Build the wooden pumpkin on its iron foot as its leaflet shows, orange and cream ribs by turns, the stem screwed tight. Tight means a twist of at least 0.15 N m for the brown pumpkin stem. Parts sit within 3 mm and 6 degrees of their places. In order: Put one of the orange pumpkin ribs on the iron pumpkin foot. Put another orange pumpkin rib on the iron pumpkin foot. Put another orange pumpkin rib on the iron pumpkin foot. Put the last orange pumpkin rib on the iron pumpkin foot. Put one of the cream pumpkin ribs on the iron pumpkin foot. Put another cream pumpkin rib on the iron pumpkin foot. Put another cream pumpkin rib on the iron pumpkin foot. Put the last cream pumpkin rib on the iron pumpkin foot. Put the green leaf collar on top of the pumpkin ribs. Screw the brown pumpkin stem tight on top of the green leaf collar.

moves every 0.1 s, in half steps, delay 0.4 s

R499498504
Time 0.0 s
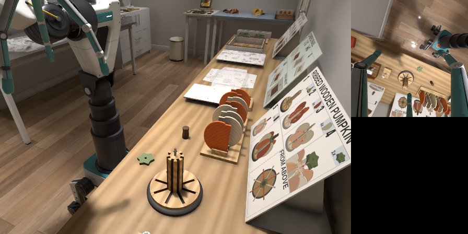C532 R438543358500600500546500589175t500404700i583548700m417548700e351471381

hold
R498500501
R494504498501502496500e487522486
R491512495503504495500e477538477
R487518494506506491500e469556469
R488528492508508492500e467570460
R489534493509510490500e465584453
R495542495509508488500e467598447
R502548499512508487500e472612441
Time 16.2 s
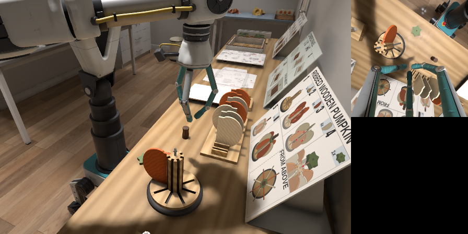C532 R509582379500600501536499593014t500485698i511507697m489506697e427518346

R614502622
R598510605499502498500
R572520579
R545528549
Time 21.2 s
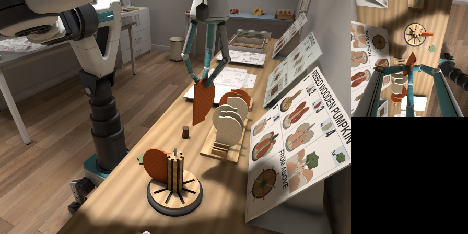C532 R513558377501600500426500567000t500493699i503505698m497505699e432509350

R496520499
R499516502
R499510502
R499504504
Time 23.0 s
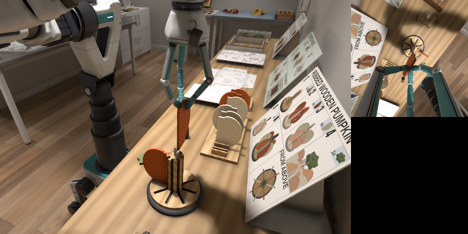C532 R503566364499600502407499536000t500493699i503505698m497505699e419515344

hold
R499510502
R499526502
R498556501
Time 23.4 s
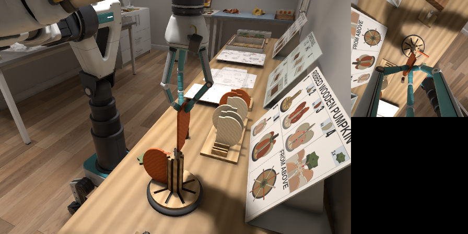C532 R503567364499600502407498536000t500493699i503505698m497505699e419516344

R498578501
R498594501498500501500
R499598502e491532494
R499586504e495530495
R499568504e493524496
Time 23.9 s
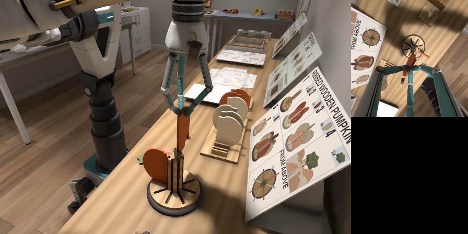C532 R503571364499600502407498536000t500493699i503505698m497505699e419518344

R497548503
R499530502
R499522502
R499516502
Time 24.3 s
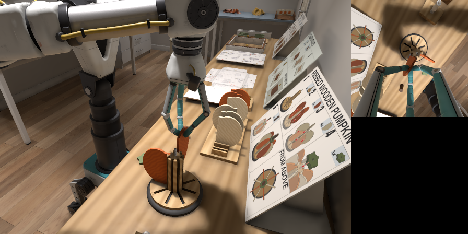C532 R503587364498600501407498536000t500493699i503505698m497505699e418523343

R499512502
R499506504
R499502504
hold
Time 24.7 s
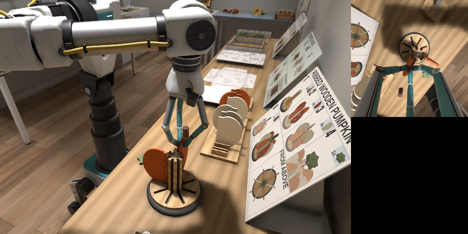C532 R502593364498600501407498536000t500493699i503505698m497505699e417526342

hold
Rt500517493i481487490m519487490
Rt500499500i500500501m500500501
Ri501500500m499500500
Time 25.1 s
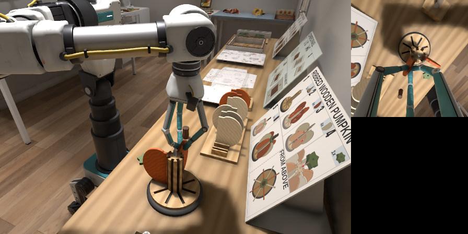C532 R502596364498600501407498536000t500493699i503505698m497505699e417526342

Rt500499500i501501500m499501500
Rt500499500i501500499m499500499
Rt500498499i502501499m499501499
Rt500491500i508503500m492503500
Ri510503500m491503500
Rt500496501i507501501m493501500
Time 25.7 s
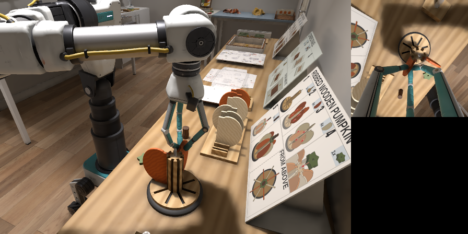C532 R503596364498600501407498536006t500490699i506507699m494507700e417526342

Rm497500500
hold
R497496503
R495488505t500496500i503502500m496502500
